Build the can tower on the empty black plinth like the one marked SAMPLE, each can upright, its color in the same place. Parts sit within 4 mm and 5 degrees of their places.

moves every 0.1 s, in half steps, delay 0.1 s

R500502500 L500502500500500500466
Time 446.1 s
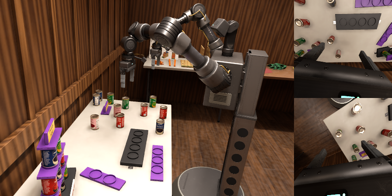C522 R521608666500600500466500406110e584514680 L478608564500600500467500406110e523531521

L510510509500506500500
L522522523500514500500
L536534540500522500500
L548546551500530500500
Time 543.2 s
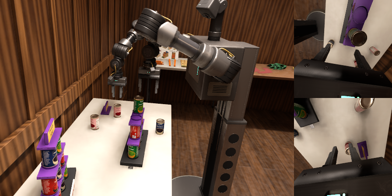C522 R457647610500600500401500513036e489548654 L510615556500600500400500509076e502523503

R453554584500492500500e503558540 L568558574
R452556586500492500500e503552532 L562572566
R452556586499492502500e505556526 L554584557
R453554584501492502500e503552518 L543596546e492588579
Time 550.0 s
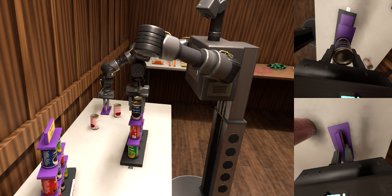C522 R436684646500600500400500501012e489581655 L493629525500600500401500510052e503535471

hold
hold
R500476500 L500502500500500500517
R500448500
R502416494
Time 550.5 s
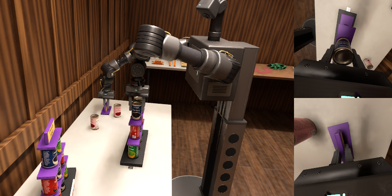C522 R436681647500600500400500501012e489576657 L493629525500600500400500510052e503535471

R508400486 L502498501
R514392473 L501470498
R522398459500502500500e509430526 L498442493
R531406444e508440515 L489432468
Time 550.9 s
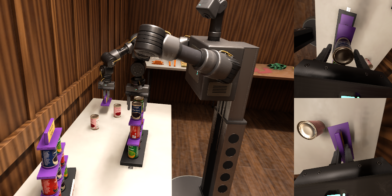C522 R438661643500600500400500501012e490561663 L492625525500600500400500510069e505531470

R534412433501502498500e506440502 L478442440
R537420423501502498500 L465464413
R538426417 L460484401
R538430417500502500500 L458496394e539498438
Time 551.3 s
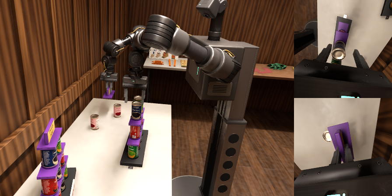C522 R445643629500600500400500503012e491550663 L487615512500600500401500510069e513527457

R540432418 L458498399e541484451
R542434418498502499500e503440461 L460498401e537486459
R544434419499502498500e503436453 L460500401e529498463
R543438417501502498500e507436448 L460502401e524506465
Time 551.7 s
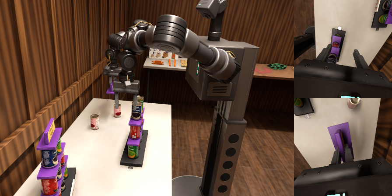C522 R453629613499600500400499504012e491538656 L479614491500600500401500510069e520525448

R542440410500502500500e508440442 L461504404e518508472
R543448408500502500500e507448440 L468502422e514506481
R547452407 L477502443
R550460406501502498500 L487500471
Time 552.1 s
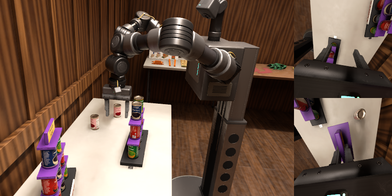C522 R462617595500600500400499505012e493528644 L472614473500600501401500510069e523527443

R548464404500504500500e511460424 L496502491
R549474402e514462421 L500502500
R550478398e512474420
R553486396498502499500e509490419
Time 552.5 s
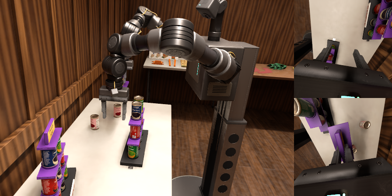C522 R473610575500600501400499507012e495522628 L471614471500600500401500510069e523527443

R550492398e512494416
R550496400500502500500
R552496398500502500500
R551498400
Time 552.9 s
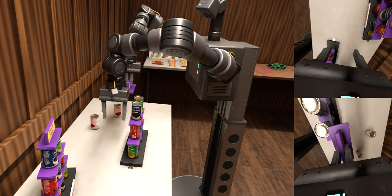C522 R483608554500600501400500509012e498521610 L471614471500600500401500510069e523527443

R549500402498502499500
R539508422
R528514446
R514516473
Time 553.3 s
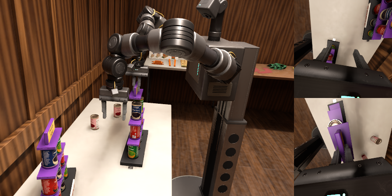C522 R493609536500600500400500510012e503523595 L471614471500600500400500510069e523527443

R505512491
hold
hold
hold
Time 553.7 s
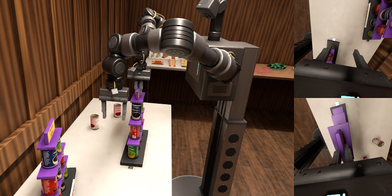C522 R494610534500600500400500510012e503525594 L471614471500600500401500510069e523527443

hold
R499508502
R499516502500502500500
R499524502
R499524502
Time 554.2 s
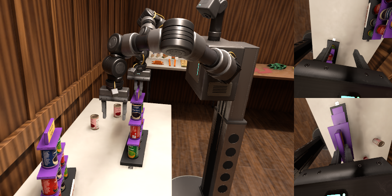C522 R494612534500600500401500511012e502526594 L471614471500600500401500510069e523527443

hold
R502506501
hold
hold
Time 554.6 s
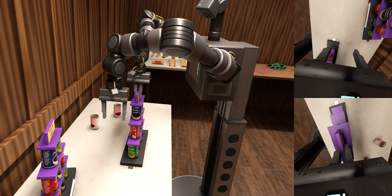C522 R494615534500600500401500511012e501527594 L471614471500600500400500510069e523527443

R500502500
R500502500500500500520 L500502500
hold
hold
hold
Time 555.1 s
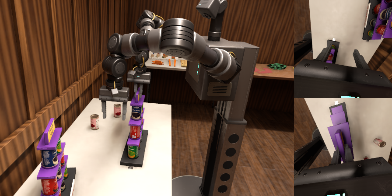C522 R494615534500600500401500511027e501527594 L471614471500600500401500510069e523527443

hold
hold
R500484500
R500454500
R512426503
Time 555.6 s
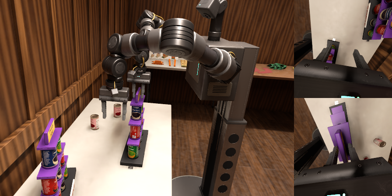C522 R494612534500600500401500511032e503525594 L471614471500600500401500510069e523527443

R533414507e535428514
R563428514e538426521
R590458522
R605488526
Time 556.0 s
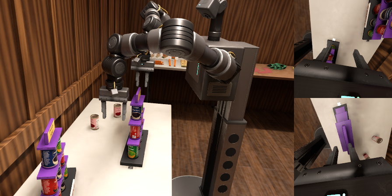C522 R502597536499600500401499511032e508512598 L471614471500600500401500510069e523527443

R607508527
R604520523
R604524523
R594522521
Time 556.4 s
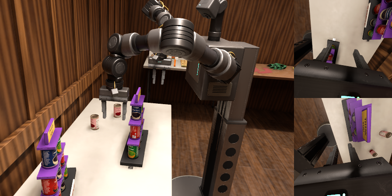C522 R523598542499600500401499511032e508512599 L471614471500600500401500510069e523527443

R576518518
R549512512
R521508506
R504504501
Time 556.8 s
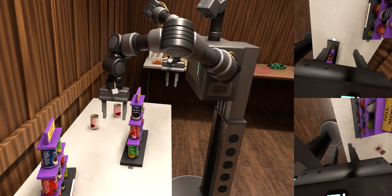C522 R537601545499600500401499511032e509513597 L471614471500600500400500510069e523527443

hold
hold
hold
hold
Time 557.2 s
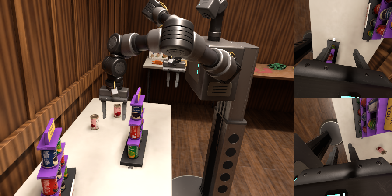C522 R537601545500600500401500511032e509513597 L471614471500600500401500510069e523527443

hold
hold
hold
hold
